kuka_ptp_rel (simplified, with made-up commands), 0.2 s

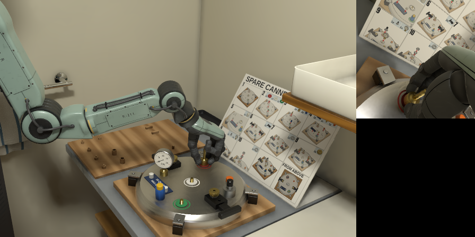R joints 72 13 92 9 -69 -13, 310 -541 79, 1 0 -100, 52 -86 0, 16, tips 19 37 148, 31 72 150, 8 72 149, -13 52 67. Torso joints 725. Base. Camera -766 -605 696, 90 13 -41, 15 -99 3

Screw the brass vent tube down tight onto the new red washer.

PTP_REL {A1 -3.50, A2 -0.66, A3 0.99, A4 -10.81, A5 -0.20, A6 17.16}
GRIP(1.7)
